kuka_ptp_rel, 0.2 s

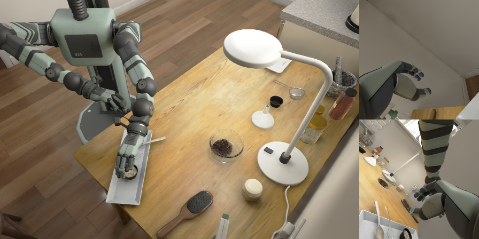R joints 124 2 55 90 -7 13 -50, 530 217 173, 32 57 -76, 37 67 65, 24, tips 12 21 104, 19 57 105, 5 58 105, -9 34 55. L joints 119 1 -35 48 -38 11 16, 784 250 176, 56 -14 -82, -79 20 -58, 30, tips 13 -18 105, 20 -61 105, 5 -61 105, -9 -34 56. Torso joints 521. Camera 1185 403 898, -64 2 -77, 3 100 0

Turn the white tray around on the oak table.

R: PTP_REL {A1 0.16, A2 0.02, A3 0.06, A4 -0.01, A5 0.09, A6 -0.10, A7 0.13}
R: GRIP(23.6)
L: PTP_REL {A1 0.07, A2 -0.09, A3 -0.39, A4 -0.07, A5 -0.20, A6 0.05, A7 0.33}
SET_torso({t1 -19.8})
